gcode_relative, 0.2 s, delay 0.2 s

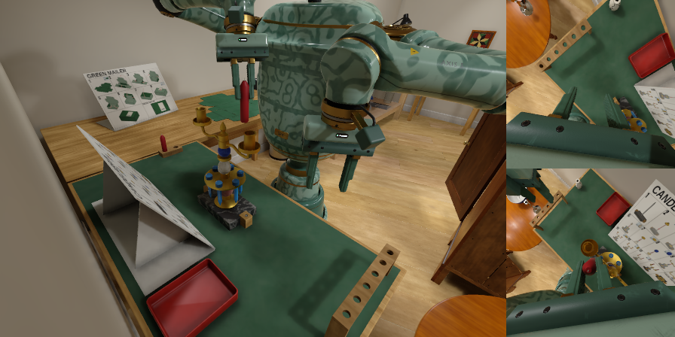R 384 69 387, 19 32 -93, 84 -54 -1, 20. L 401 319 282, 0 0 -100, 64 -77 0, 50. Base. Camera 756 485 546, -59 -60 -54, -73 69 3

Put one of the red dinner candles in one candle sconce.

T1 G91 G1 X-2.0 Y4.5 Z-0.4 A0.0 B0.0 C0.0 S0.3
